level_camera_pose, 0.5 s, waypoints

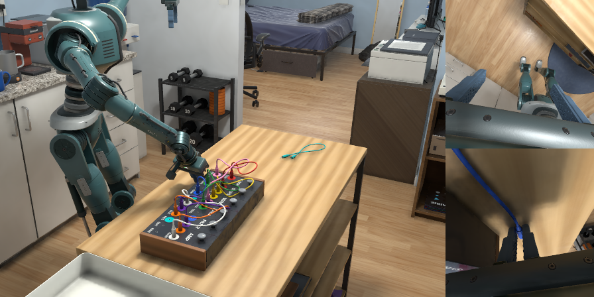R -79 805 1536, 26 86 44, -86 0 51, 11. L -208 355 2105, 0 100 0, -4 0 -100, 110. Base. Camera 1621, 0 41 91, 100 -1 0
R480701634526586544414500551011 L448589776500600500496500400110 B500500500

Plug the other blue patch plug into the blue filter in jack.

R479680625513593534406501534000
